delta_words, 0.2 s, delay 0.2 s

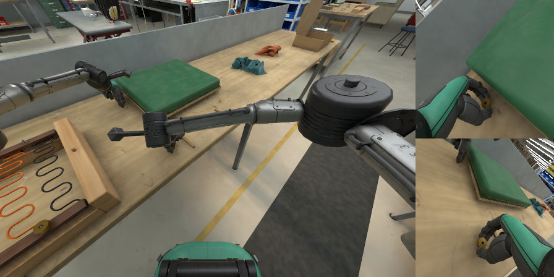R -129 403 309, 0 100 2, -9 -2 100, 20, tips 15 27 125, 24 61 126, 6 62 126, -10 40 66, -21 39 59. L -412 404 564, -1 100 1, 42 2 -91, 18, tips 15 -31 124, 23 -64 125, 6 -64 125, -10 -40 64, -21 -39 58. Base. Head 0 38. Camera 419, 1 76 65, 100 -1 0

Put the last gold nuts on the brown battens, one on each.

R right 1 up 5 away 1 tipaway 0 close 18t503523492i498489496m499490495r500500495l501501496 L away 1 close 16t502481494i499510497m500511496r500500496l501499497 B500500500
